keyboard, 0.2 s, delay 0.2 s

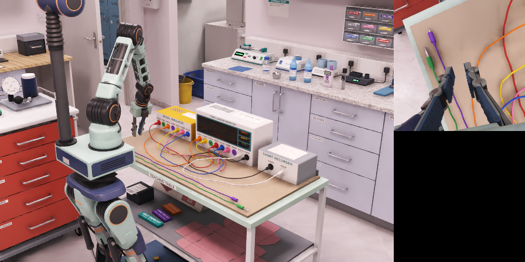R -314 929 2371, -20 94 27, 81 0 59, 23. Base. Camera 1036, 0 36 93, 100 0 0

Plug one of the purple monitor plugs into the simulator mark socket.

> a34 f19 w15 q1
